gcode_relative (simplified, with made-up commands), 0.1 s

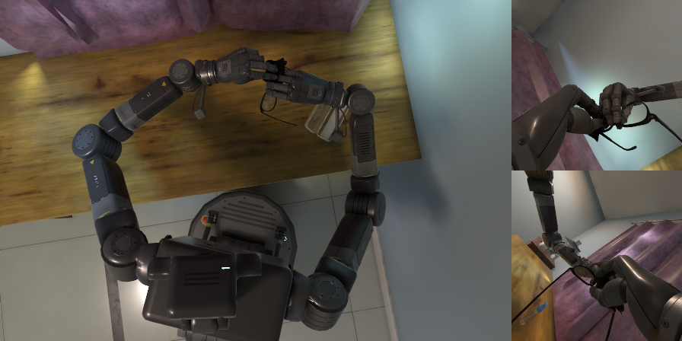R 498 -6 330, 17 83 -53, -30 55 78, 0, tips 17 42 123, 22 58 125, 6 54 124, -10 43 56, -22 42 51. L 526 5 357, 30 -87 -40, -6 40 -91, 0, tips 14 -36 126, 24 -50 126, 6 -50 127, -10 -43 56, -22 -42 51. Base. Camera 186 -44 1313, 9 3 -100, 23 -97 -1

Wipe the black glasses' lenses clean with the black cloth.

T2 G91 G1 X-1.2 Y-4.9 Z3.7 A-0.1 B-0.1 C-0.2 S0.0
